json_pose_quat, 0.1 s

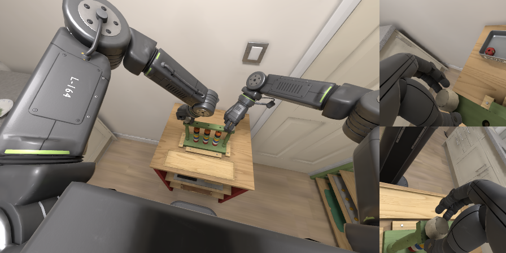R 485 -102 1007, -1 1 -100, -80 60 2, 36, tips 13 15 105, 20 64 106, 5 63 105, -8 34 55, -18 33 50. L 487 103 1007, 0 0 -100, -49 -87 0, 36, tips 13 -15 104, 20 -64 105, 5 -64 105, -8 -34 56, -18 -33 50. Base. Head 12 54. Camera 127 13 1468, 57 12 -81, 21 -98 0
{"right": {"position": [0.485, -0.102, 1.007], "rotation": [0.003, 0.447, -0.894, -0.008], "gripper": 0.036, "thumb": [0.013, 0.015, 0.105], "index": [0.020, 0.064, 0.106], "middle": [0.005, 0.063, 0.105], "ring": [-0.008, 0.034, 0.055], "little": [-0.018, 0.033, 0.050]}, "left": {"position": [0.487, 0.103, 1.007], "rotation": [0.001, -0.967, 0.255, -0.002], "gripper": 0.036, "thumb": [0.013, -0.015, 0.104], "index": [0.020, -0.064, 0.105], "middle": [0.005, -0.064, 0.105], "ring": [-0.008, -0.034, 0.056], "little": [-0.018, -0.033, 0.050]}, "base": [0.000, 0.000, 0.000], "head": [0.210, 0.944]}

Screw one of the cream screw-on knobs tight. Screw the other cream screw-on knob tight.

{"right": {"position": [0.487, -0.103, 1.010], "rotation": [0.001, 0.537, -0.843, -0.002], "thumb": [0.013, 0.014, 0.105], "index": [0.020, 0.065, 0.106], "middle": [0.005, 0.064, 0.105], "little": [-0.018, 0.032, 0.049]}, "left": {"position": [0.487, 0.104, 1.009], "rotation": [0.001, -0.988, 0.151, -0.001], "middle": [0.005, -0.063, 0.105], "ring": [-0.008, -0.034, 0.055]}}
